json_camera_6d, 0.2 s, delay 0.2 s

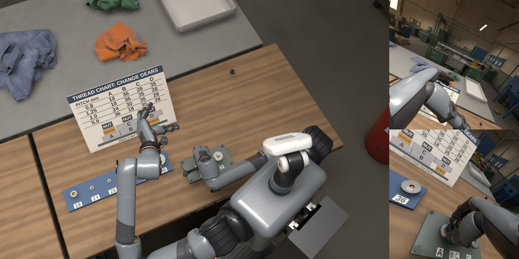R 17 141 1777, -1 45 89, -16 -88 44, 19, tips 16 29 124, 25 65 125, 6 64 125, -14 43 56. L -110 -41 1385, 53 -43 73, 79 57 -24, 96, tips 17 13 122, 29 -106 123, 6 -107 125, -18 -107 121. Base. Camera 2581, 0 -45 -89
{"right": {"position": [0.017, 0.141, 1.777], "rotation": [-0.987, 0.140, -0.078, -0.160, -0.882, 0.444], "gripper": 0.019, "thumb": [0.016, 0.029, 0.124], "index": [0.025, 0.065, 0.125], "middle": [0.006, 0.064, 0.125], "ring": [-0.014, 0.043, 0.056]}, "left": {"position": [-0.110, -0.041, 1.385], "rotation": [0.315, -0.700, -0.641, 0.787, 0.570, -0.235], "gripper": 0.096, "thumb": [0.017, 0.013, 0.122], "index": [0.029, -0.106, 0.123], "middle": [0.006, -0.107, 0.125], "ring": [-0.018, -0.107, 0.121]}, "base": [0.000, 0.000, 0.000]}

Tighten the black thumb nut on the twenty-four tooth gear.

{"right": {"position": [0.018, 0.137, 1.769], "rotation": [-0.793, 0.541, -0.280, -0.609, -0.708, 0.358], "gripper": 0.026, "thumb": [0.016, 0.025, 0.124], "index": [0.025, 0.067, 0.125], "middle": [0.006, 0.067, 0.125], "ring": [-0.014, 0.042, 0.061]}, "left": {"position": [-0.109, -0.040, 1.385], "rotation": [0.315, -0.700, -0.641, 0.787, 0.570, -0.235], "gripper": 0.096, "thumb": [0.017, 0.013, 0.122], "index": [0.029, -0.106, 0.124], "middle": [0.006, -0.107, 0.125], "ring": [-0.018, -0.107, 0.121]}, "base": [0.000, 0.000, 0.000]}
